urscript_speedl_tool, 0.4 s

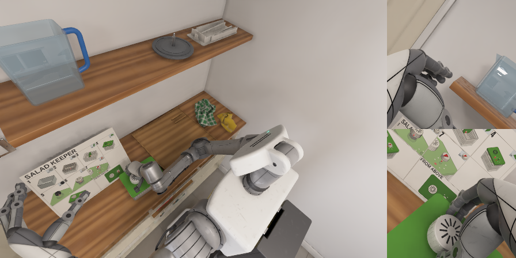R -170 951 387, 0 100 2, -81 -1 58, 58, tips 12 13 134, 26 88 136, 7 88 136, -11 46 61. L -248 449 135, -10 15 98, 97 24 6, 104, tips 9 10 133, 25 -112 135, 6 -113 135, -11 -113 131. Base. Camera 1083, 12 78 61, 99 -15 0

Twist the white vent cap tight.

speedl(in_tool([-0.001, -0.001, 0.000, -0.01, -0.01, -1.93]), a=5) # right
rq_move(84) # right
set_thumb([0.000, -0.005, 0.000]) # right
set_index([0.000, 0.005, -0.001]) # right
set_middle([0.000, 0.005, -0.001]) # right
set_ring([0.000, -0.004, 0.018]) # right
speedl(in_tool([0.001, 0.001, 0.001, 0.00, 0.00, 0.00]), a=5) # left
rq_move(0) # left
set_thumb([0.000, 0.000, 0.000]) # left
set_index([0.000, 0.000, 0.000]) # left
set_middle([0.000, 0.000, 0.000]) # left
set_ring([0.000, 0.000, 0.000]) # left
set_base([0.000, 0.000, 0.000])
